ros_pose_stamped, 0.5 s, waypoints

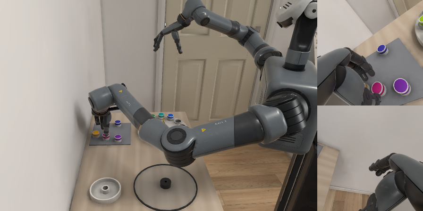R 546 -265 318, 0 0 -100, 100 0 0, 96, tips 17 -13 122, 29 106 124, 6 107 125, -18 107 121. L 701 89 53, 0 1 -100, -53 85 0, 36, tips 17 -21 123, 26 -73 125, 6 -73 124, -13 -40 66. Base. Camera 233 921 666, 25 -85 -47, -95 -30 4
right_pose: {position: {x: 0.5460, y: -0.2647, z: 0.3178}, orientation: {x: -0.708, y: -0.707, z: 0.000, w: 0.000}}
right_gripper: {position: 0.0960}
right_thumb: {thumb_x: 0.0169, thumb_y: -0.0127, thumb_z: 0.1219}
right_index: {index_x: 0.0291, index_y: 0.1059, index_z: 0.1235}
right_middle: {middle_x: 0.0056, middle_y: 0.1070, middle_z: 0.1246}
right_ring: {ring_x: -0.0180, ring_y: 0.1068, ring_z: 0.1211}
left_pose: {position: {x: 0.7013, y: 0.0894, z: 0.0528}, orientation: {x: -0.273, y: 0.962, z: 0.003, w: 0.001}}
left_gripper: {position: 0.0360}
left_thumb: {thumb_x: 0.0166, thumb_y: -0.0207, thumb_z: 0.1235}
left_index: {index_x: 0.0259, index_y: -0.0733, index_z: 0.1248}
left_middle: {middle_x: 0.0056, middle_y: -0.0731, middle_z: 0.1243}
left_ring: {ring_x: -0.0131, ring_y: -0.0402, ring_z: 0.0665}
base: {forward: 0.0000, left: 0.0000, turn_left: 0.000}

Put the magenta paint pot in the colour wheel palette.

right_pose: {position: {x: 0.5460, y: -0.2646, z: 0.3178}, orientation: {x: -0.708, y: -0.707, z: 0.000, w: 0.000}}
left_pose: {position: {x: 0.7010, y: 0.0895, z: 0.0276}, orientation: {x: -0.273, y: 0.962, z: 0.003, w: 0.001}}
left_gripper: {position: 0.0358}
left_thumb: {thumb_x: 0.0167, thumb_y: -0.0211, thumb_z: 0.1235}
left_index: {index_x: 0.0255, index_y: -0.0734, index_z: 0.1248}
left_middle: {middle_x: 0.0056, middle_y: -0.0732, middle_z: 0.1242}
left_ring: {ring_x: -0.0132, ring_y: -0.0402, ring_z: 0.0666}
